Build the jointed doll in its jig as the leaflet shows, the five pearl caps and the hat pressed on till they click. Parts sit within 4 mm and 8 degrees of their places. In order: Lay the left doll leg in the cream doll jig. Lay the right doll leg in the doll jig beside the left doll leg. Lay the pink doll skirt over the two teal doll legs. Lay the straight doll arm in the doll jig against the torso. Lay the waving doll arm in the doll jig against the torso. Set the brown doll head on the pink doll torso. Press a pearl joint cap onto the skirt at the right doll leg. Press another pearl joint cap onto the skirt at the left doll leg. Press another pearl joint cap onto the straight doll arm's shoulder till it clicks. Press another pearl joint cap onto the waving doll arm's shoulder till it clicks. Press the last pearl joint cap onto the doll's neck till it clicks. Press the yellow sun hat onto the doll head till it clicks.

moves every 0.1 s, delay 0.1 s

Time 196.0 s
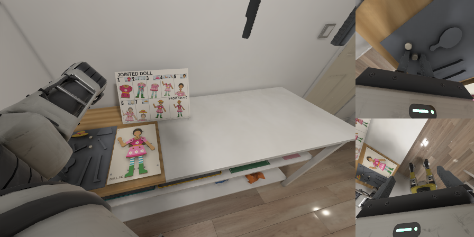C541 R543508308500600500587500451110e564468240 L383630304500600500555500583028e437536331 E529541

hold
hold
L500499500
L500494500
L501486500
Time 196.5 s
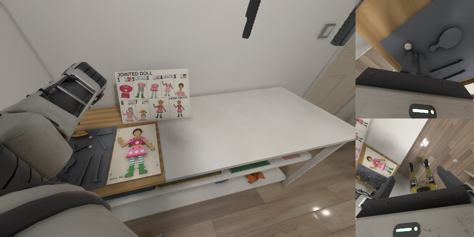C541 R543508308500600500587500451110e564468240 L383630304500600500555500583015e438536331 E529541

L505476502
L511470506
L529477516
L546488525
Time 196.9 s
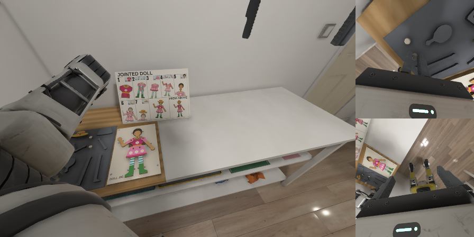C541 R543508308500600500587500451110e564468240 L386619306499600500555500583015e447529333 E529541

L556496530
L559499532
L560500533
L560500532
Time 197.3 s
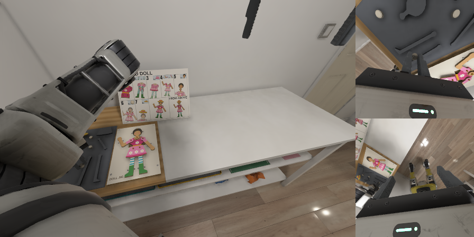C541 R543508308500600500587500451110e564468240 L410617319499600500555500583015e473521329 E529541

L560500532
L559500533e544486476
L555500531
L551500528
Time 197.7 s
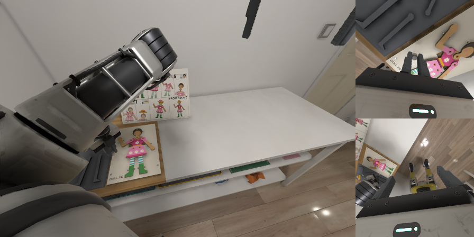C541 R543508308500600500587500451110e563468240 L436617333499600500555500583015e493516319 E529541

L543502523
L533505518
L520509511
L510510506
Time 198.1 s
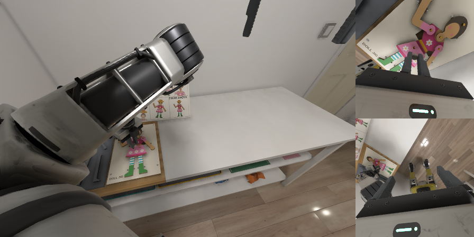C541 R543508308500600500587500451110e563468240 L453618342500600500555500583015e500517313 E529541

L504507502
hold
hold
hold
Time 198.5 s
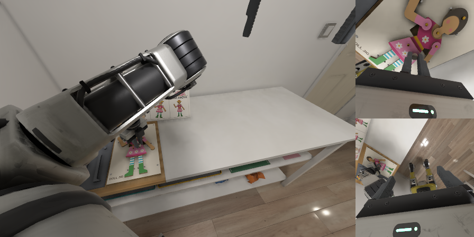C541 R543508308500600500587500451110e564468240 L454621342500600500555500583015e501518313 E529541

L499501500
L499503501
L499504501
L500505500
L500505500
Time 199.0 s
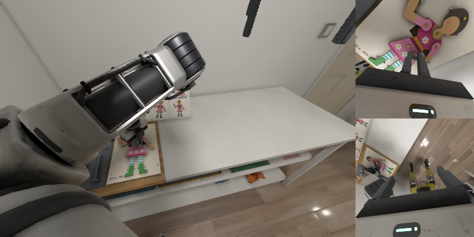C541 R543508308500600500587500451110e564468240 L454622343500600500555500583015e500519314 E529541

L500505500
L500504500
L500505500
L500506500
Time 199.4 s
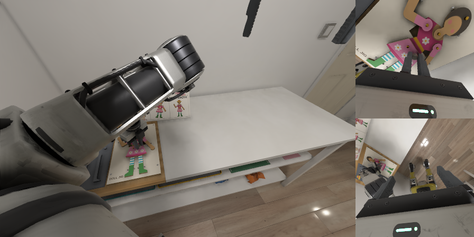C541 R543508308500600500587500451110e563468240 L454623343500600500555500583015e500520315 E529541

hold
L500504500
L500502500
L500501500
hold
